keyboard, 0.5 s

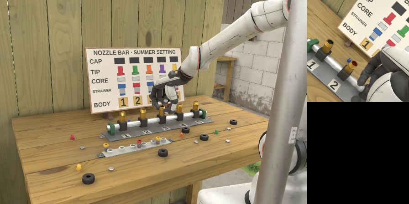R 54 361 1065, -5 100 6, -65 -8 76, 12, tips 24 43 155, 24 91 157, 9 61 105, -14 57 93, -30 56 84. Base. Camera 467, 1 29 96, 100 -5 0

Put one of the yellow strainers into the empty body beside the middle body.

> a4 f22 s72 e7 x1 little 1 -1 1
